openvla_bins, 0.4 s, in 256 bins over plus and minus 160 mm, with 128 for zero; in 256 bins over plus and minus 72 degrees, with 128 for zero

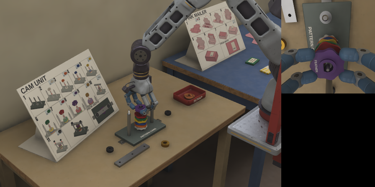R 1 66 1641, 0 87 49, -71 -35 61, 32, tips 19 -25 130, 18 23 130, -18 23 129, -18 -24 130. Base. Camera 1746, 1 -87 -49

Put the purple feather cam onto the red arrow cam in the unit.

128 137 133 128 128 128 36 128 128 128 128 128 128 128 128 128 128 128 128 128 128 128
